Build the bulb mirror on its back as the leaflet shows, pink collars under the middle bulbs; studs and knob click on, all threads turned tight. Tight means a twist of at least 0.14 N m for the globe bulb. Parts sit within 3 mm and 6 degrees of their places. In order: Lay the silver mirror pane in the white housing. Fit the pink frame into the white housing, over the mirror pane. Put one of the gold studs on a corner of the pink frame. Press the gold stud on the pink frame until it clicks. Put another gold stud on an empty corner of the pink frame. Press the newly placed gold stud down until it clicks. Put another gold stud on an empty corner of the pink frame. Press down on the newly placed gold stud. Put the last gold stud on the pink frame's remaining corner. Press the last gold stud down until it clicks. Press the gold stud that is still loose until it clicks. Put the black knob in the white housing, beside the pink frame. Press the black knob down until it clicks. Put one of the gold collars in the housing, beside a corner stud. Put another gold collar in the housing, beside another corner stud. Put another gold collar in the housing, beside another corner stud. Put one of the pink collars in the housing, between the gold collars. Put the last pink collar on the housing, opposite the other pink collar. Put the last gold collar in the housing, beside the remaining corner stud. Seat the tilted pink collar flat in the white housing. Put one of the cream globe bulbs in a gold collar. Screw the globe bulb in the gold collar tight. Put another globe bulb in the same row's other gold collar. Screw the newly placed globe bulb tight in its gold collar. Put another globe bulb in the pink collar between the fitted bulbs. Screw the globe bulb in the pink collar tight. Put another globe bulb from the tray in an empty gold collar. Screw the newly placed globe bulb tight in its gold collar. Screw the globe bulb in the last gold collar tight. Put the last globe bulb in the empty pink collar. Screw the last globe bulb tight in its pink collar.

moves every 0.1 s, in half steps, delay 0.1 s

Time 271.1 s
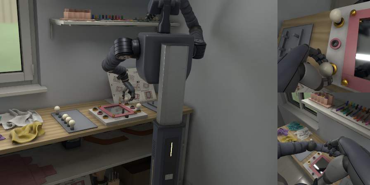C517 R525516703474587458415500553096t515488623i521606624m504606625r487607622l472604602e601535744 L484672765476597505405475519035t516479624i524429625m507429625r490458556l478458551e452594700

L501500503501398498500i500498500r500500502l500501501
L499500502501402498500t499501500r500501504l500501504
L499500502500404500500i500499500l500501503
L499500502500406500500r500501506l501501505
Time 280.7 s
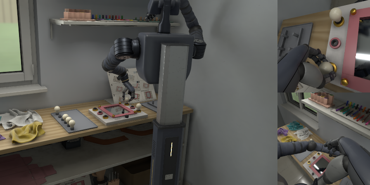C517 R525516703474587458415500553096t515488623i521606624m504606625r487607622l472604602e601535744 L485672765477597508408475529025t530473623i523431625m504434625r490460559l479460554e454593701

L501500503t481486496i499506498m502507497r500499498l500499498
Lt490490498i500504499m501506498
L501500506500494500500t497496499i500502500m500503499r500500501l500500501
L501496506500488500500t502500500i500499500m499500500
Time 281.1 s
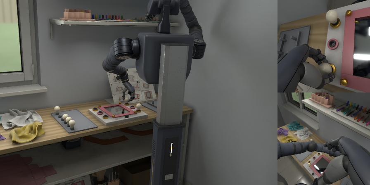C517 R524516702474587458415500553096t515488623i521606624m504606625r487607622l472604602e601535744 L484672764477597508408476532027t525474624i524432625m506431625r490459557l478459552e455593702

L500478504501490498500t502501500i500498500m499498500
L496456502t501502500i500496500m499497500
L481432493500490500500t499506500i500495500m500495500r500501501l500501501
L461420483499480502500t494509500i499493500m501493500r500501504l500500502
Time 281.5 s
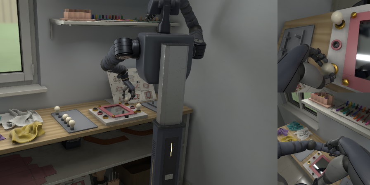C517 R525516703474587458415500553096t515488623i521606624m504606625r487607622l472604602e601535744 L485668765477597507407476526032t527476624i524429625m505429626r490459558l478459553e451592701

L435436472500468500500t491507500l500500502
L413464463500458500500t491504500r500500504e405484441
L401488458498452499500m501499500r500499503l500500502e409488430
L400498457498450499500t497501500r500500502e419490425
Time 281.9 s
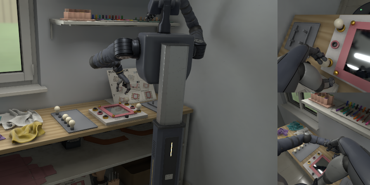C517 R525516703473587458415500553096t515488623i521606624m504606625r487607622l472604602e601535744 L471654759475597502403475504047t519484624i523422625m505422626r490460562l478460555e432587691

L400500457500450500500r500500502
L401500458500450500500t499500500l501500502
L401500458500450500500
L400500457500450500500t499500500r500500501
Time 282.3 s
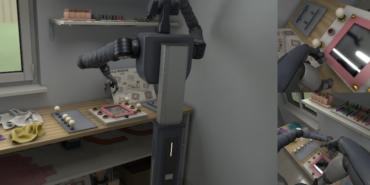C517 R525516703474587458415500553096t515488623i521606624m504606625r487607622l472604602e601535744 L452654751477597493407476472048t516485624i523422625m506422626r490460565l478460557e416585675

L398500456500450500500l500501501
L398500456500450500500
L400500457500450500500e470476435
L400500457500450500500l501500501
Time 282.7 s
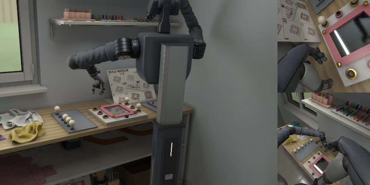C517 R525516703474587458415500553096t515488623i521606624m504606625r487607622l472604602e601535744 L427654740482597484428476435048t515485624i523422625m506422626r490460566l478461559e406583658

L400500457500450500500
L400500457500450500500
L400500457499452502500
L400500457499452502500
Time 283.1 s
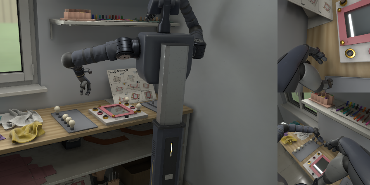C517 R525516703474587458415500553096t515488623i521606624m504606625r487607622l472604602e601535744 L408654731489597479453476415048t515485624i523422625m506422626r490460566l479461560e402578645

L398500456500450500500
L399500454500450500500
L401504455500450500500e495484478
L402512456500452500500
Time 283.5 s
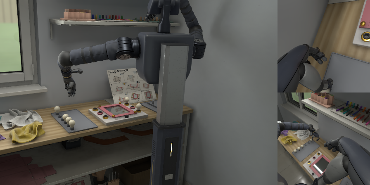C517 R525516703474587458415500553096t515488623i521606624m504606625r487607622l472604602e601535744 L383654720499597476493476403048t515485624i523422625m506422626r490460566l479461560e400575637

L416536465499460502500
L437562473499470502500
L466566486500482500500
L489554495
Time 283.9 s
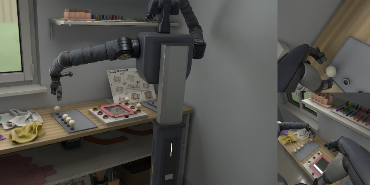C517 R525516703474587458415500553096t515488623i521606624m504606625r487607622l472604602e601535744 L366660713506597476520476405048t515485624i523422625m506422626r490460566l479461560e400577637

L500530500
hold
hold
hold
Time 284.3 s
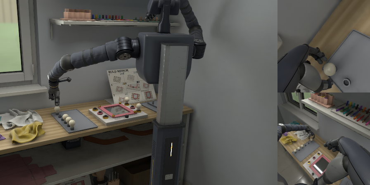C517 R525516703474587458415500553096t515488623i521606624m504606625r487607622l472604602e601535744 L363669711507597477526476406048t515485624i523422625m506422626r490460566l479461560e402581640

L499512502
L498524503
L499530502
L499528502t500496500i500504500m500505500
